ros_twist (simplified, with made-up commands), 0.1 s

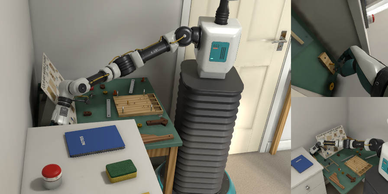R 441 -748 67, 12 -40 -91, 96 29 0, 8, tips 15 30 125, 15 64 126, 6 44 74, -9 40 66, -21 39 60. Base. Camera 1659 -377 978, -87 1 -49, -2 100 6

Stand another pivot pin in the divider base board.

twist: {linear: {x: 0.001, y: -0.002, z: -0.072}, angular: {x: 0.00, y: 0.00, z: 0.00}}
gripper: {position: 0.008}
thumb: {thumb_x: 0.000, thumb_y: 0.000, thumb_z: 0.000}
index: {index_x: 0.000, index_y: 0.000, index_z: 0.000}
middle: {middle_x: 0.000, middle_y: 0.000, middle_z: 0.000}
ring: {ring_x: 0.000, ring_y: 0.000, ring_z: 0.000}
little: {little_x: 0.000, little_y: 0.000, little_z: 0.000}
cmd_vel: {linear: {x: 0.000, y: 0.000}, angular: {z: 0.00}}
